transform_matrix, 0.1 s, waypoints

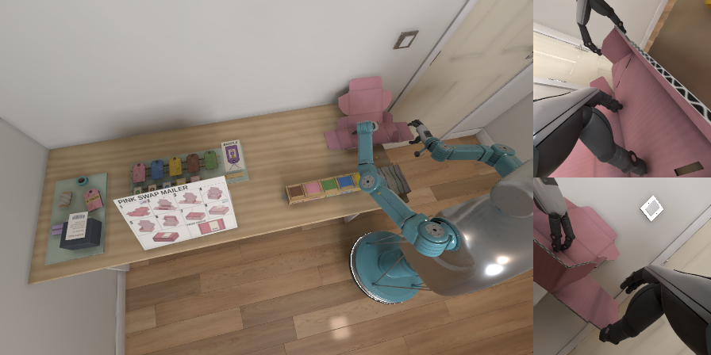R 606 -158 47, 49 -12 -86, 84 -17 51, 80, tips 15 -1 124, 21 94 125, 4 94 125. L 721 57 14, 47 -3 -88, -5 100 -6, 96, tips 13 12 121, 20 -101 125, 4 -106 125. Base. Camera 136 857 1151, 38 -15 -91, -32 -95 2
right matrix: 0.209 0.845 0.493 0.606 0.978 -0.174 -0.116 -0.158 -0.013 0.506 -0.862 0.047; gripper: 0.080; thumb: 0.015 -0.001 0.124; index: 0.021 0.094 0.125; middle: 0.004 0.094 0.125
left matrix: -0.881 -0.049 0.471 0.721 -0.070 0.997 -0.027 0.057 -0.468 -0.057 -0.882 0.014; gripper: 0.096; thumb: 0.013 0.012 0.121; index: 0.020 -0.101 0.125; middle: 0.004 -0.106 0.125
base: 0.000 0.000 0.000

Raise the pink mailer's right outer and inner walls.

right matrix: 0.257 0.817 0.516 0.616 0.966 -0.212 -0.146 -0.161 -0.010 0.537 -0.844 0.007; gripper: 0.079
left matrix: -0.888 -0.053 0.457 0.721 -0.056 0.998 0.007 0.061 -0.456 -0.020 -0.890 -0.003; gripper: 0.086; thumb: 0.017 0.008 0.122; index: 0.024 -0.090 0.127
base: 0.000 0.000 0.001
